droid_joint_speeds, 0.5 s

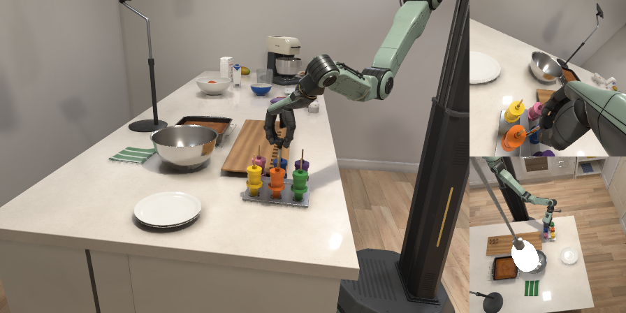R joints -55 40 70 -39 -108 81, 547 451 192, 1 1 -100, 78 -63 0, 28, tips 18 31 149, 31 78 150, 8 77 149, -14 51 67. Torso joints 823. Base. Camera 496 1556 588, 16 -91 -38, -98 -17 0

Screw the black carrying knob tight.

[0.08, -0.31, 0.56, 0.25, 0.42, -1.02, 0.64, 0.001, -0.016, -0.001, 0.000, 0.013, 0.000, 0.000, 0.016, 0.000, 0.002, -0.006, 0.017, 0.000, 0.000, 0.000, 0.000]
